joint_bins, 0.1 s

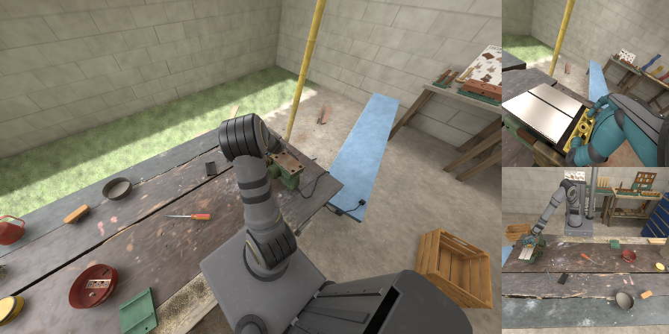R joints 6 31 -40 118 -42 5 105, 384 -350 937, 30 -2 -95, -8 -100 0, 26, tips 15 13 91, 13 66 91, 6 37 53. Torso joints 593. Base. Head -38 52. Camera -1 111 1559, 49 -39 -78, -62 -78 0

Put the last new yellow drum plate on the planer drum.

128 129 128 128 128 128 128 35 128 128 128 128 128 128 128 128 128 128 128 128 128 128 128
